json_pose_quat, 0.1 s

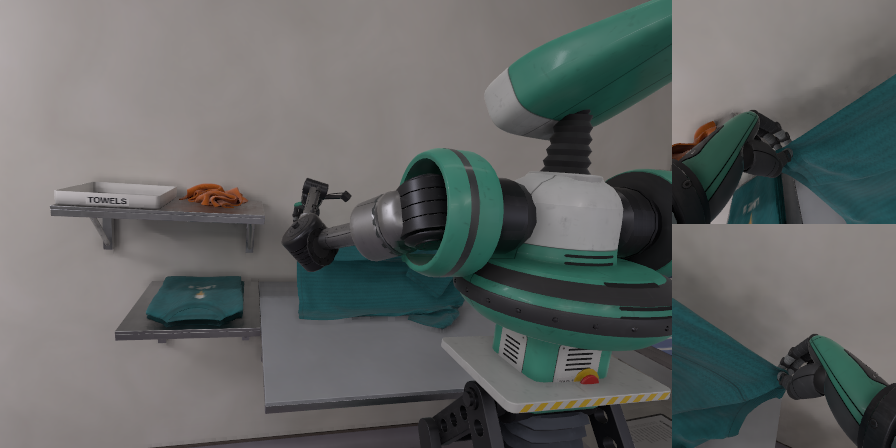R 720 -332 1095, 28 0 -96, 96 0 28, 0, tips 15 48 121, 20 59 126, 3 57 125, -13 52 122, -28 54 109. L 724 287 1094, 29 0 -96, -96 1 -29, 0, tips 18 -45 121, 24 -60 126, 3 -58 125, -13 -52 122, -28 -55 109. Base. Camera -484 488 1354, 95 -23 -19, -22 -97 9
{"right": {"position": [0.720, -0.332, 1.095], "rotation": [0.102, 0.699, 0.701, 0.099], "gripper": 0.000, "thumb": [0.015, 0.048, 0.121], "index": [0.020, 0.059, 0.126], "middle": [0.003, 0.057, 0.125], "ring": [-0.013, 0.052, 0.122], "little": [-0.028, 0.054, 0.109]}, "left": {"position": [0.724, 0.287, 1.094], "rotation": [0.103, -0.697, 0.702, -0.106], "gripper": 0.000, "thumb": [0.018, -0.045, 0.121], "index": [0.024, -0.060, 0.126], "middle": [0.003, -0.058, 0.125], "ring": [-0.013, -0.052, 0.122], "little": [-0.028, -0.055, 0.109]}, "base": [0.000, 0.000, 0.000]}

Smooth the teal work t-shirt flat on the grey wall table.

{"right": {"position": [0.709, -0.331, 1.090], "rotation": [0.099, 0.697, 0.703, 0.103], "thumb": [0.019, 0.070, 0.109], "index": [0.020, 0.040, 0.118], "middle": [0.004, 0.048, 0.121], "little": [-0.027, 0.054, 0.109]}, "left": {"position": [0.714, 0.288, 1.091], "thumb": [0.019, -0.068, 0.109], "index": [0.020, -0.040, 0.118], "middle": [0.004, -0.049, 0.121]}}
